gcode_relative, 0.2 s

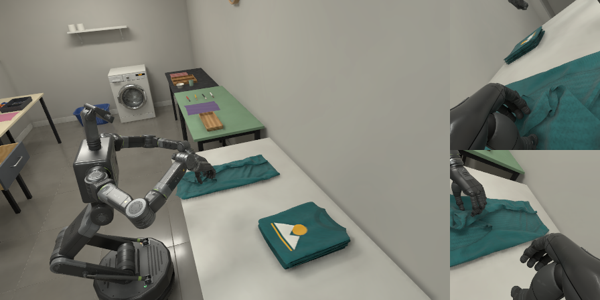R 544 -230 992, 7 5 -100, 81 57 8, 40, tips 15 20 124, 21 74 125, 4 74 125, -13 75 122, -28 77 109. L 576 45 834, 18 -29 -94, -50 79 -34, 33, tips 15 -23 124, 21 -71 125, 4 -71 125, -12 -72 122, -28 -73 109. Base. Camera 366 -1376 1817, 22 84 -50, 95 -29 -7

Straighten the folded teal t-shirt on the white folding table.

T2 G91 G1 X0.0 Y0.0 Z0.0 A0.0 B0.0 C0.0 S25.1
T2 M100 (thumb) -0.1 -5.9 0.0
T2 M100 (index) 0.0 5.0 0.0
T2 M100 (middle) 0.0 5.0 0.0
T2 M100 (ring) 0.0 5.0 0.0
T2 M100 (little) -0.1 5.2 0.0
